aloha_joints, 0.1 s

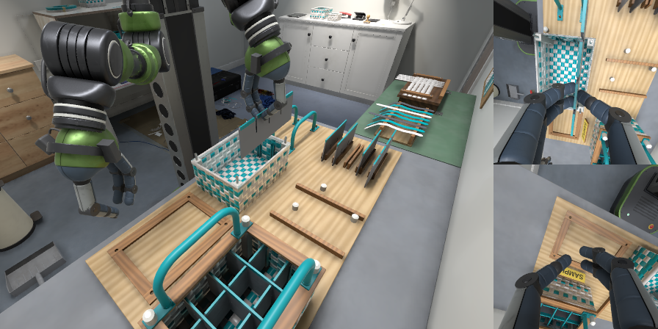R joints 43 3 107 -12 -72 -162, 402 -550 963, 0 0 -100, -49 87 0, 12, tips 0 -15 145, 12 14 147, -12 14 147. L joints -53 34 74 -28 -88 -132, 478 -229 1027, -11 4 -99, 99 1 -11, 0, tips 0 8 144, 12 -7 146, -12 -7 146. Torso joints 736. Base. Camera 758 -616 1273, -50 59 -64, 77 63 -3
[-0.918, 0.588, 1.299, -0.482, -1.535, -2.302, 0.00, 0.000, 0.008, 0.144, 0.012, -0.007, 0.146, -0.012, -0.007, 0.146, 0.748, 0.048, 1.873, -0.210, -1.254, -2.835, 0.09, 0.000, -0.015, 0.145, 0.012, 0.014, 0.147, -0.012, 0.014, 0.147, 0.736, 0.000, 0.000, 0.000]

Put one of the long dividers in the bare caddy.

[-0.988, 0.621, 1.199, -0.510, -1.514, -2.219, 0.00, 0.000, -0.005, 0.138, 0.012, 0.004, 0.141, -0.012, 0.004, 0.141, 0.747, 0.048, 1.873, -0.211, -1.255, -2.834, 0.10, 0.000, -0.016, 0.145, 0.012, 0.014, 0.147, -0.012, 0.014, 0.147, 0.736, 0.000, 0.000, 0.000]
